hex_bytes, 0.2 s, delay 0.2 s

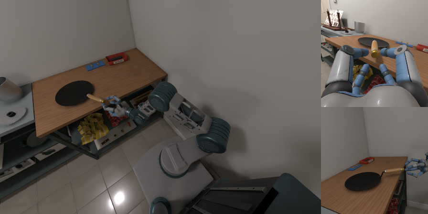R -354 609 468, -91 3 42, 35 59 73, 50, tips 0 -34 157, 35 0 157, 0 35 157, -34 0 157. Base. Camera 661, 0 81 59, 100 0 0

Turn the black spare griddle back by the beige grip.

7DE7587A56BF65E83EB00800800800800800800800800800800800800800800800
